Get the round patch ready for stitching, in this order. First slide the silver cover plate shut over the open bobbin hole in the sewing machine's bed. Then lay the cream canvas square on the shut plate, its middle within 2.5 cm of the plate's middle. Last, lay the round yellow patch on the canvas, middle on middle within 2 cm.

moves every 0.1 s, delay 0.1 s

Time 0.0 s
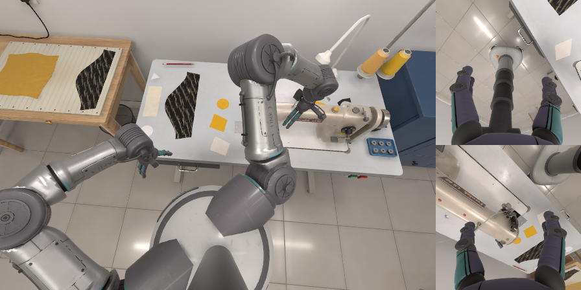C568 R566644335500600500424500435083t500450596i508549597m492549597e519574322 L455645294500600500576500565083t500550596i508451597m492451597e422583253

hold
Re502497498
Re506492495
Re509489493
R493500501501496496500t500504500i500496500m500496500
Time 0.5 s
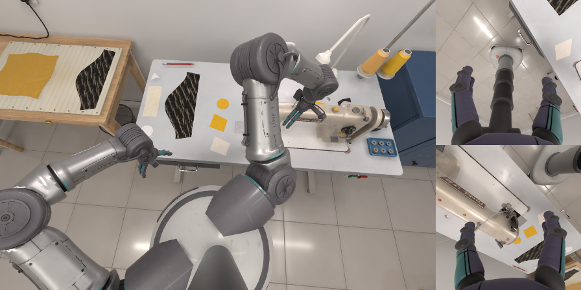C568 R566644335500600500424500435083t500450596i508549597m492549597e520572321 L455645294500600500576500565083t500550596i508451597m492451597e422583253

R481502503503489489500t500507500i500493500m500493500
R466505505505480481500t500510500i500490500m500490500e455495481
R454508505507473474500t500511500i500490500m500490500
R451512505507470471500t500509500i500489500m500489500
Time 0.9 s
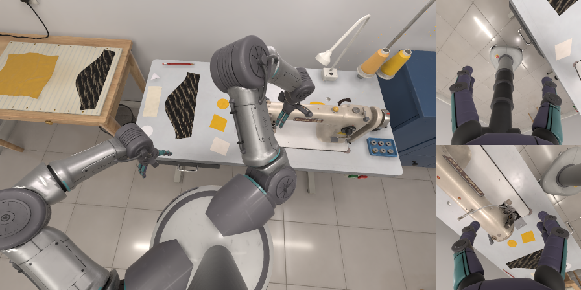C568 R556646337519598508441518421071t500458596i508541597m492541597e511569316 L455645294500600500576500565083t500550596i508451597m492451597e422583253

R453515504506470470500t500507500i500489500m500489500
R461517501504473473500t500506500i500489500m500489500e486498484
R468517500503477478500t500505500i500489500m500489500e502496498
R469516504504479482500t500506500i500489500m500489500e495508503
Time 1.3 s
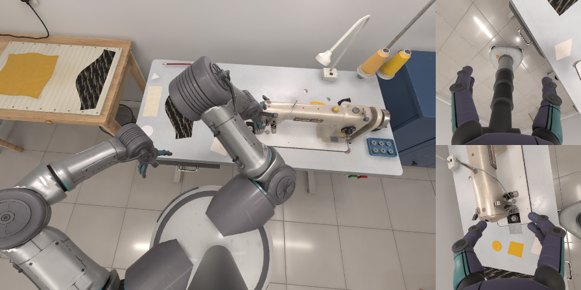C568 R538652338549582529490539408050t500467597i508529597m492529597e494571305 L455645294500600500576500565083t500550596i508451597m492451597e422583254

R470521503503480480500t500507500i500488500m500488500e482523505
R469526501502479478500t500508500i500488500m500488500e479534507
R472531500501480478500t500508499i500494499m500494499e479541508
R476534498500482479500t500509499i500495499m500495499e483545510
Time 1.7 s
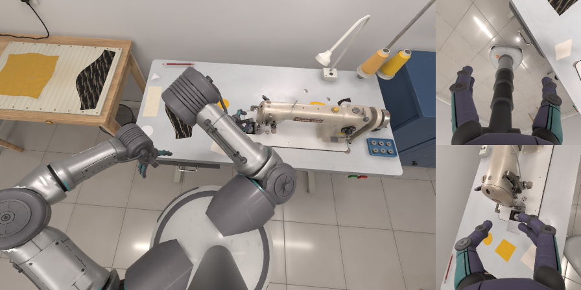C568 R526661339560564549530539413030t500475597i508516597m492516597e489579307 L455645294500600500576500565083t500550596i508451597m492451597e422583254

R479536497499485479500t500510500e488548511
R482539497497487479500t500503499i500497499m500497499e493552510
R487542496495489479500t500513495i500488496m500488496e497555508
R490543495494491479500t500502500i500499500m500499500e499557501
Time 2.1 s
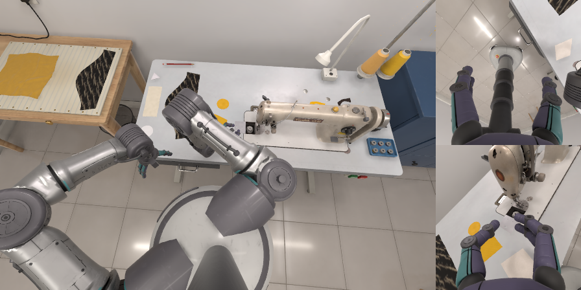C568 R517677338565546561558522421018t500483596i508512596m492512596e483599311 L455645294500600500576500565083t500550596i508451597m492451597e422583254

R494538495494494482500t500502500
R497530495495497486500t500510497i500494498m500494498
R499516497497498492500t500498501i500503501m500503501
Rt500500501i500500501m500500501
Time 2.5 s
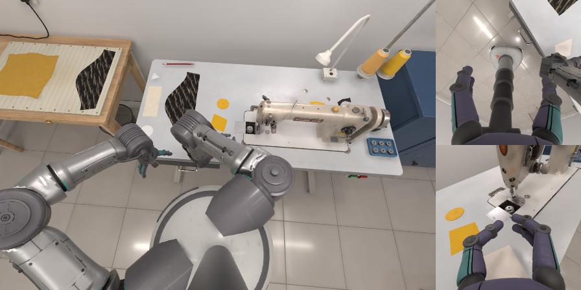C568 R515692336570534563566501425005t500491594i508507595m492507595e483620310 L455645294500600500576500565083t500550596i508451597m492451597e422583253

Rt500495503i500506502m500506502
hold
R500500500
R500504500e501504501 L500504500e500504500
R500511500e501511501 L500511499e500511500
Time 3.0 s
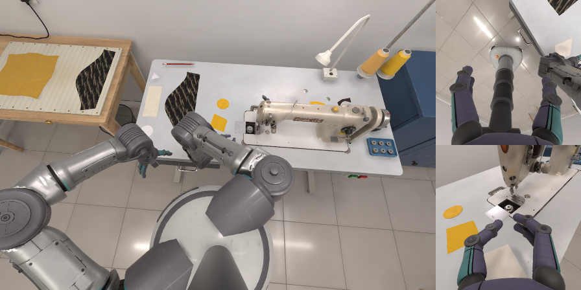C568 R515692336570534563567500426013t500487596i508512597m492512597e483622310 L455645294500600500576500565083t500550596i508451597m492451597e422583253

R500516500e500516500 L500516499e500517500
R500516500e499516500 L500515500e500517500
R500510500 L500509500e500511500
hold
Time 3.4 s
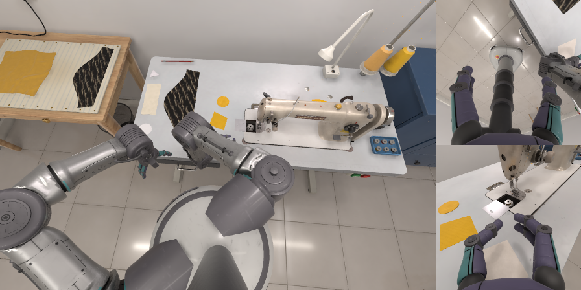C568 R515693336570534563567500426014t500487596i508512597m492512597e484622310 L455645294500600500576500565083t500550596i508451597m492451597e422583253

hold
hold
hold
R503502511
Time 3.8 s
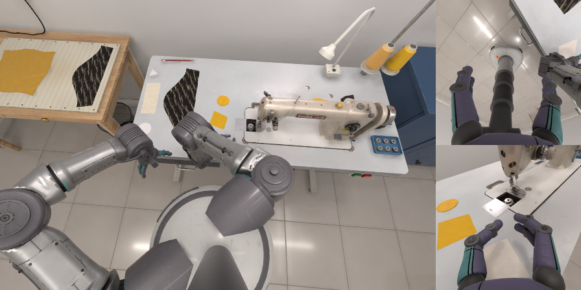C568 R515693336570534563567500426014t500487596i508512597m492512597e483622310 L455645294500600500576500565083t500550596i508451597m492451597e422583253

R506504524
R507506534
R508509539500501500500
R509512540
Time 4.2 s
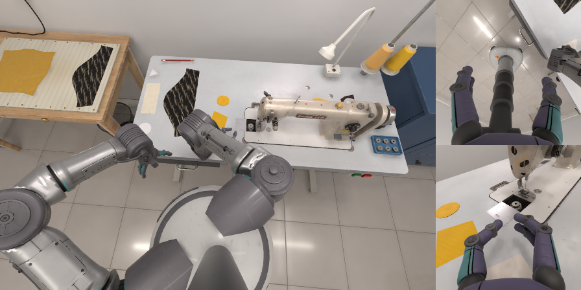C568 R516694345570534563567500426014t500487596i508512597m492512597e487624313 L455645294500600500576500565083t500550596i508451597m492451597e422583253

R510513538
R509515527
R508516516
R504514507
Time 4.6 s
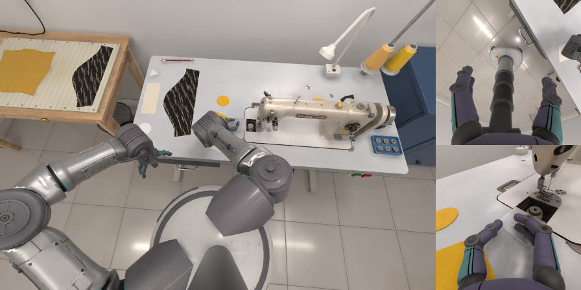C568 R521701361571534562566500425014t500487596i508512597m492512597e495632317 L455645294500600500576500565083t500550596i508451597m492451597e422583253

R502510502
R500506499
hold
hold
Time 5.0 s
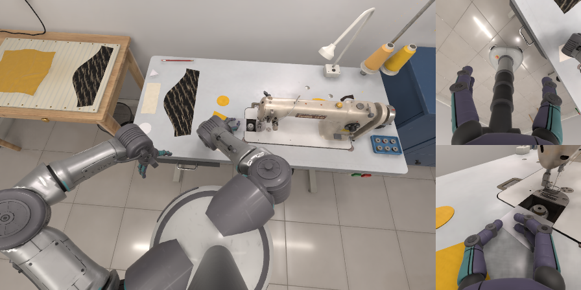C568 R522703363571533562566500425014t500487596i508512597m492512596e498637317 L455645294500600500576500565083t500550596i508451597m492451597e422583254

Rm500500501
R501506498
R505505498
R509504498499500502500
R515503498m500502502
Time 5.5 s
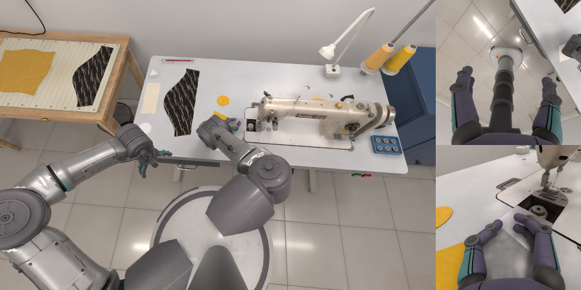C568 R523703362571533562566499425013t500487596i508512597m492510595e498637317 L455645294500600500576500565083t500550596i508451597m492451597e422583254

R520503498 L501500501
R523504498m500504503
R522504498
R519504497m500506504
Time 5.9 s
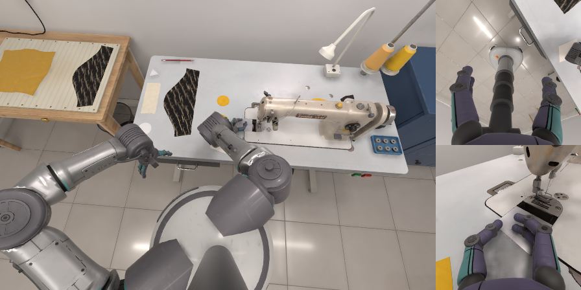C568 R531703362571533562566500425012t500487596i508512597m492509595e499636319 L455645294500600500576500565083t500550596i508451597m492451597e422583254

R516504498
R510504499m500508504
Rm500510504
R502504499m500511504
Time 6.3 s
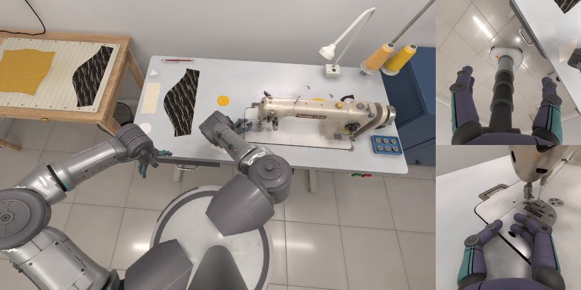C568 R536703361571533562566500425011t500487596i508512597m492507596e500635319 L455645294500600500576500565083t500550596i508451597m492451597e422583254

Rm500513504
R502503499m500514504
R502497499m500515504e501495504
R499491498t500499500m500516503
R486484495499501500500t500498500i500503500m500510500
R471481488498502499500m500498498
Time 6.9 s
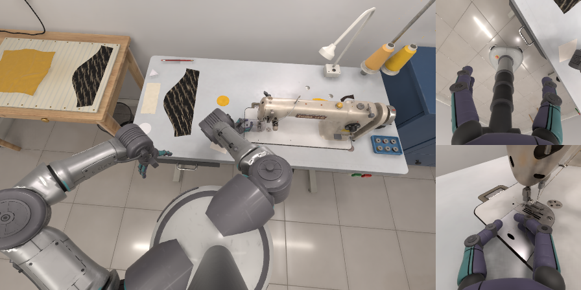C568 R535701361570534562566500425017t500487596i508512597m492519599e500633320 L455645294500600500576500565083t500550596i508451597m492451597e422583253

R463486479496503497500i500502500m500494498
R460494471495503496500m500493498
R459498467494504495500
R458499467494505495500
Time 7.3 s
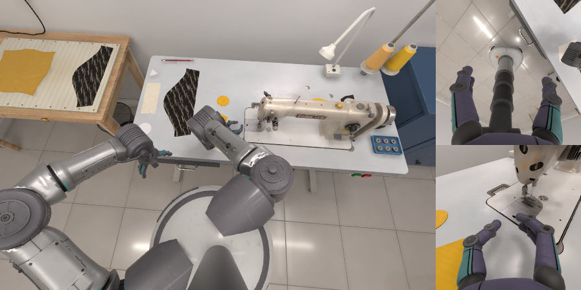C568 R521696352574535558563493423019t500485596i508515597m492517597e491627317 L455645294500600500576500565083t500550596i508451597m492451597e422583253

R458500467494505496500e488504485
R460500467494504496500e490508485
R467499472495503496500
R475499479496503497500
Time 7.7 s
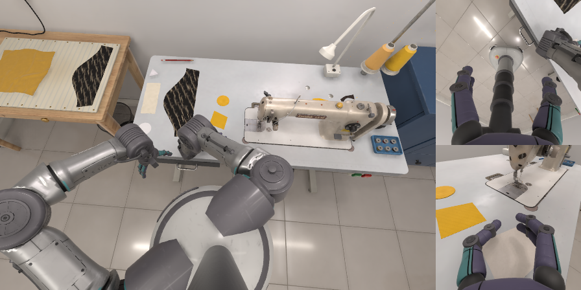C568 R504696338580535550557482420018t500485596i508515597m492515597e486628310 L455645294500600500576500565083t500550596i508451597m492451597e422583253

R486500489
hold
R500500500
hold
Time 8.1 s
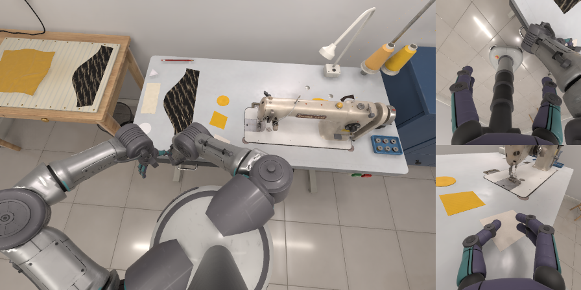C568 R497696332582534546555478419018t500485596i508515597m492515597e484630306 L455645294500600500576500565083t500550596i508451597m492451597e422583253

R500501500
R500508500
R499516500
R499518501
R500515500
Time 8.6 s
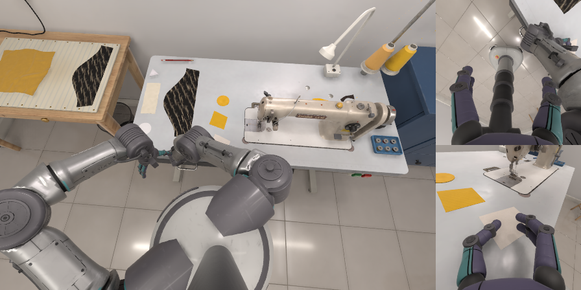C568 R497699332582534546555478419018t500485596i508515597m492515597e485635305 L455645294500600500576500565083t500550596i508451597m492451597e422583253

R500512500
R500509500499500500500t500503500i500498500m500499500
R500505500497499499500t500506500i500495500m500495500
R501504499494498498500m500495500
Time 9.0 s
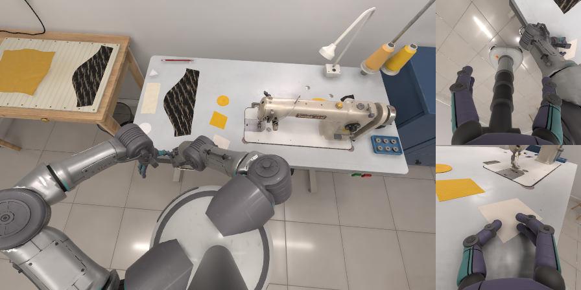C568 R496704333582534546555478419017t500487596i508514597m492515597e488642301 L455645294500600500576500565083t500550596i508451597m492451597e422583254

R501503499490496498500t500504500i500495500
R502503499487495500500t500504501i500495500m500494500
R502503500485495501500t500503501i500495500m500494500
R502502500483494502500t500503501i500495500m500493499
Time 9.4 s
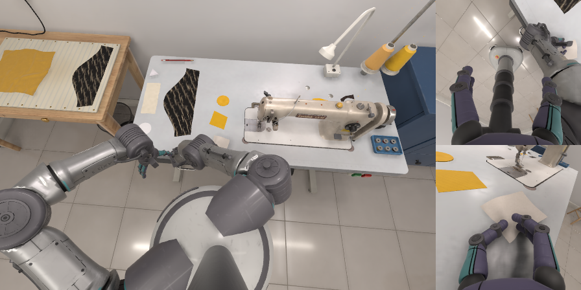C568 R496704333580537546558467426005t500495595i508509597m492514597e487640303 L455645294500600500576500565083t500550596i508451597m492451597e422583254

R502501500482493503500t500503501i500495500m500493499
R502501500483493503500t500502501i500495500m500492499
R501501500483493502500t500502501i500494499
R501501501485492501500i500493499m500492499
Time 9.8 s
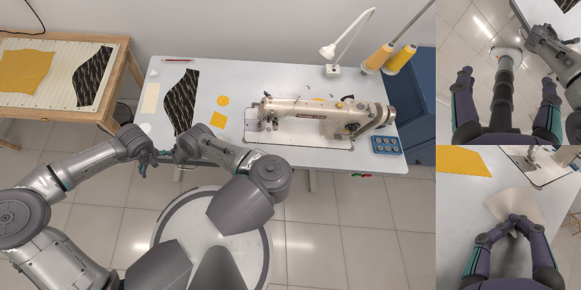C568 R496704333575550543565453441000t500501595i508505598m492512598e486632308 L455645294500600500576500565083t500550596i508451597m492451597e422583254

R501501501490494501500t500500501m500495499
Rt500503498i500493497m500492497
R501496500499500499500t500506497i500491495m500490496
R501490500501500498500
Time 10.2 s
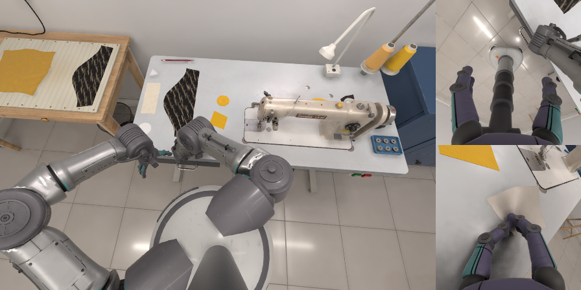C568 R496705333571557541570445454000t500502595i508504599m492511598e486629311 L455645294500600500576500565083t500550596i508451597m492451597e422583254

R500482499502500497500i500491496m500492497
R500477499503500495500t500505497i500493497m500493497
R500476500503500494500t500504498i500495498m500494498
R500478500503500494500
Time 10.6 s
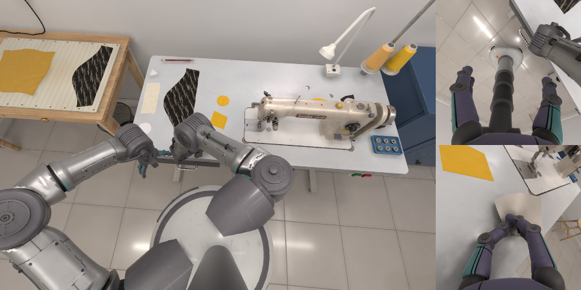C568 R497698333574552542567443453000t500502595i508502597m492508597e485624311 L455645294500600500576500565083t500550596i508451597m492451597e422583253

R500486499
hold
R500499500
hold
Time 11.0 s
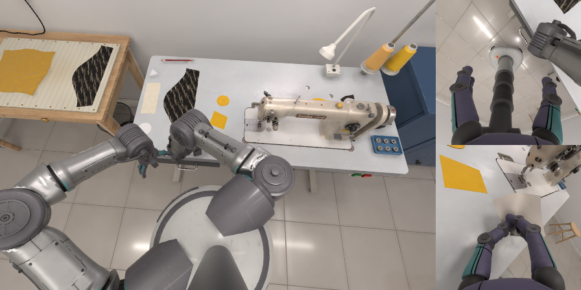C568 R497692333577547543564441451000t500502596i508502598m492508597e483620311 L455645294500600500576500565083t500550596i508451597m492451597e422583253

R502500501
R513500508500497500500e506496508
R526499517500494500500
R536499524500491500500
R542499528500490500500
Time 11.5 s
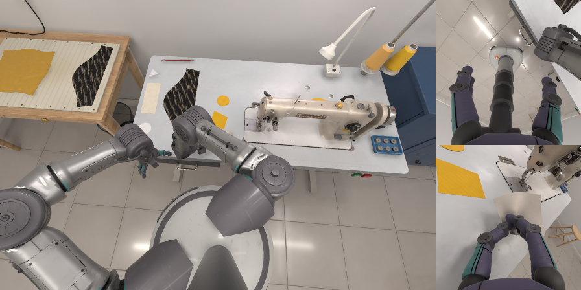C568 R502692337575547547566441454000t500502596i508502598m492508597e485618314 L455645294500600500576500565083t500550596i508451597m492451597e422583253

R545499529500490500500
R545501528500491500500e515500514
R542507527500494500500e520508515
R538514525501498501500e521517513
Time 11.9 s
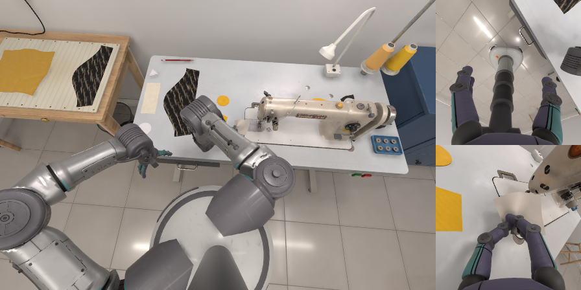C568 R520692349567547557572441464000t500502596i508502598m492508597e491616319 L455645294500600500576500565083t500550596i508451597m492451597e422583253

R525522517503502504500e518523507
R511526507506504507500e513526501
R503520501506505507500
R501511500506505507500
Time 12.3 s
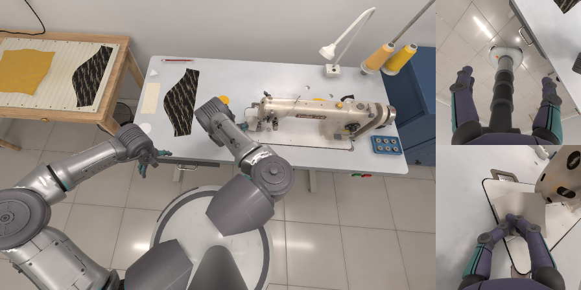C568 R531700356565548558575446460000t500502596i508502598m492508597e498625323 L455645294500600500576500565083t500550596i508451597m492451597e422583253

R499505500510506505500t500501499i500497498m500496498
R499503499515507503500t500498500i500499499m500495499
R499502498517506502500t500492500i500504499m500498499
R500501498516506502500t500495500i500500499m500495499
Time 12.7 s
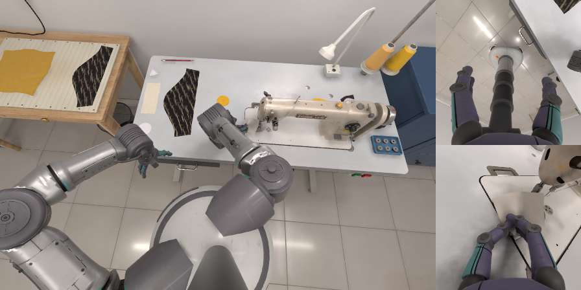C568 R531704357567544559574459447000t500501596i508503598m492508597e499630321 L455645294500600500576500565083t500550596i508451597m492451597e422583253

R500501499513505502500t500492500i500503499m500497499
R500502499510504503500t500496501i500502500m500496499
R500502500507503504500t500494500i500505500m500499498
R501501500504502504500t500493500i500508500m500503498
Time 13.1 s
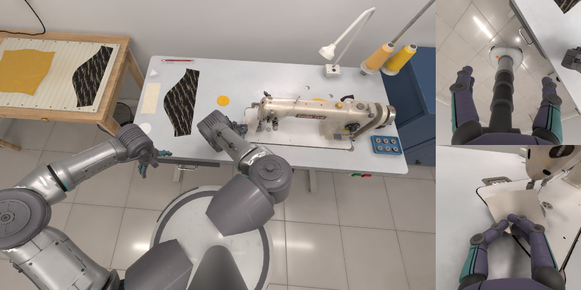C568 R531703356570534562571473435002t500494596i508505596m492509598e499634319 L455645294500600500576500565083t500550596i508451597m492451597e422583254

R501497500t500492500i500509500m500505498
R500492499m500506499
R497485498m500505500
R494480496m500502501
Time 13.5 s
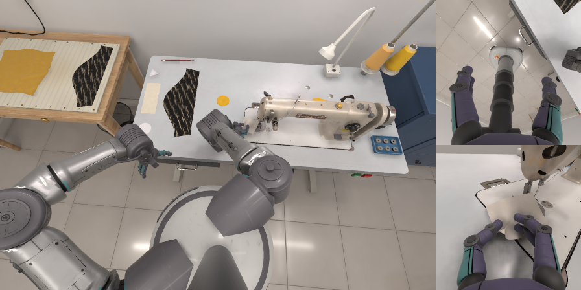C568 R531702356570534562571478433015t500486596i508513597m492513596e498633319 L455645294500600500576500565083t500550596i508451597m492451597e422583253

R490481494e492480503
R488485492
R492491494
hold
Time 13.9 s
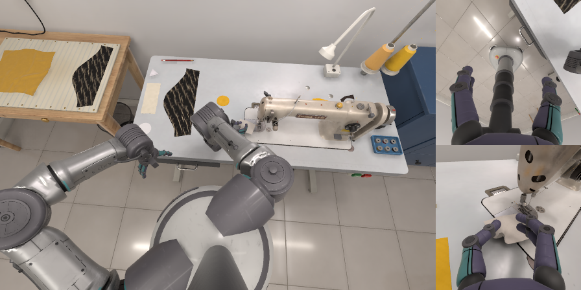C568 R528695354570534562571478433019t500485596i508515597m492515597e494625320 L455645294500600500576500565083t500550596i508451597m492451597e422583253

hold
R500500500
Rt500502500i500498500m500498500
R504499503503501502500t500503499
R510499507506503505500t500507498i500495499m500495499
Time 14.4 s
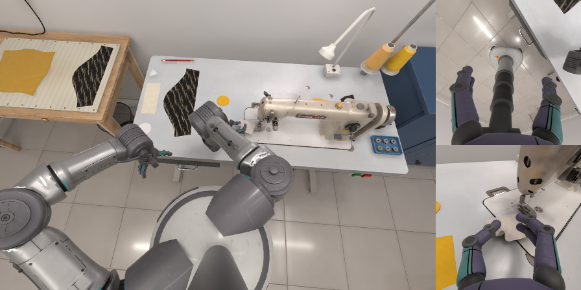C568 R527694353570534562571478433018t500485596i508515597m492515597e494624320 L455645294500600500576500565083t500550596i508451597m492451597e422583253

R516504511509505508500t500501500i500499500m500499500
R518511513511505510500t500503499i500497499m500497499
R514518510509504508500t500498501i500501500m500501500
R509520505505503504500t500498501
